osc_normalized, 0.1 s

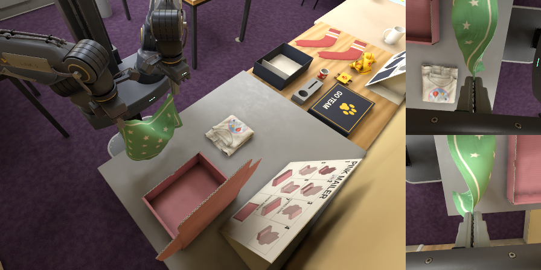R 426 -178 311, 0 0 -100, 100 0 0, 2. L 428 32 312, 0 0 -100, -100 0 0, 1. Base. Camera 867 -265 832, -39 39 -83, 68 73 2

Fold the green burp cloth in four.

[0.000, 0.000, 0.000, 0.000, 0.000, 0.000, 1.00, 0.000, 0.000, 0.000, 0.000, 0.000, 0.000, 0.99, 0.000, 0.000, 0.000]
